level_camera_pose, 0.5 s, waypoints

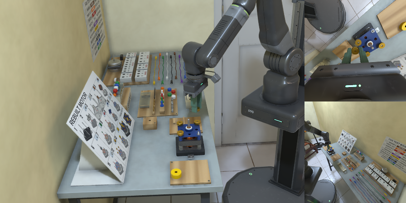R 112 674 1172, 0 100 1, -57 0 -82, 24. Base. Camera 826, -4 47 88, 100 9 0
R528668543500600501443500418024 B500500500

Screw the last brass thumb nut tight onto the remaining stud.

R528665530500600500508500400017
